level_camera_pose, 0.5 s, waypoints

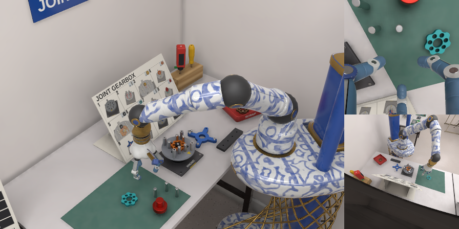R -104 1060 1019, 1 100 1, -100 1 -2, 60, tips 0 -38 147, 33 19 147, -33 19 147. Base. Camera 1148, 0 62 78, 100 0 0
R474765505501600501400501498060t500500500i500500500m500500500 B500500500

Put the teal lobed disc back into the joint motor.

R461777488501600500400501500060
